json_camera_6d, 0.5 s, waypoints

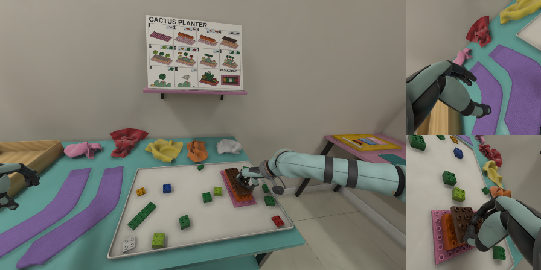R 168 208 542, -6 86 51, -81 -34 48, 0, tips 14 30 90, 16 47 92, 5 38 53. L -444 143 335, -6 86 51, 32 50 -80, 53, tips 13 -6 104, 18 -72 106, 3 -72 105. Base. Head -15 18. Camera 505, 6 -86 -51
{"right": {"position": [0.168, 0.208, 0.542], "rotation": [-0.588, 0.383, -0.712, -0.807, -0.341, 0.482], "gripper": 0.000, "thumb": [0.014, 0.030, 0.090], "index": [0.016, 0.047, 0.092], "middle": [0.005, 0.038, 0.053]}, "left": {"position": [-0.444, 0.143, 0.335], "rotation": [0.944, -0.118, 0.308, 0.325, 0.497, -0.805], "gripper": 0.053, "thumb": [0.013, -0.006, 0.104], "index": [0.018, -0.072, 0.106], "middle": [0.003, -0.072, 0.105]}, "base": [0.000, 0.000, 0.000], "head": [-0.257, 0.310]}

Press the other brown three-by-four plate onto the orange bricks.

{"right": {"position": [0.170, 0.213, 0.543], "rotation": [-0.565, 0.384, -0.730, -0.823, -0.329, 0.464], "gripper": 0.000, "thumb": [0.015, 0.032, 0.089], "index": [0.016, 0.044, 0.090], "middle": [0.005, 0.038, 0.054]}, "left": {"position": [-0.444, 0.144, 0.336], "rotation": [0.944, -0.118, 0.308, 0.325, 0.497, -0.805], "gripper": 0.053, "thumb": [0.013, -0.007, 0.105], "index": [0.018, -0.072, 0.106], "middle": [0.003, -0.072, 0.105]}, "base": [0.000, 0.000, 0.000], "head": [-0.257, 0.311]}
